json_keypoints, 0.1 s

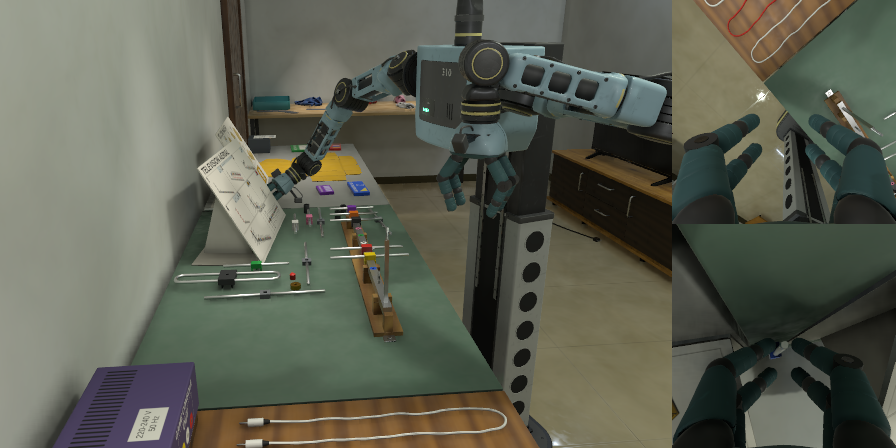R 412 -648 36, 85 3 -53, 9 98 20, 16, tips 19 -16 131, 19 16 131, -19 16 131, -19 -16 131. L 295 408 314, -2 1 -100, 56 -83 -2, 50, tips 19 33 131, 19 -33 131, -19 -33 131, -19 33 131. Base. Camera 817 1126 579, -34 -88 -33, -93 36 -1
{"right": {"points": [310.5, -651.4, 99.9, 410.5, -665.4, 32.6, 413.8, -630.8, 39.7], "thumb": [18.6, -16.2, 131.0], "index": [18.6, 15.5, 131.1], "middle": [-18.6, 15.5, 131.1], "ring": [-18.6, -15.6, 131.1]}, "left": {"points": [296.9, 406.7, 433.5, 314.4, 378.7, 312.9, 275.2, 436.5, 314.1], "thumb": [18.6, 33.1, 130.8], "index": [18.6, -32.9, 130.8], "middle": [-18.6, -32.8, 131.1], "ring": [-18.6, 32.8, 130.9]}, "base": [0.0, 0.0, 0.000]}

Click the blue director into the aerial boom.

{"right": {"points": [311.1, -650.6, 99.7, 410.8, -665.5, 32.2, 414.5, -630.5, 39.5], "thumb": [18.6, -15.5, 130.9], "index": [18.6, 15.8, 131.2], "middle": [-18.6, 15.8, 131.2], "ring": [-18.6, -15.9, 131.2]}, "left": {"points": [296.8, 406.6, 433.5, 314.3, 378.7, 313.0, 275.1, 436.4, 314.1], "thumb": [18.6, 33.7, 130.9], "index": [18.6, -33.4, 131.0], "middle": [-18.6, -32.4, 130.9], "ring": [-18.6, 32.4, 131.0]}, "base": [-0.1, -0.1, 0.000]}
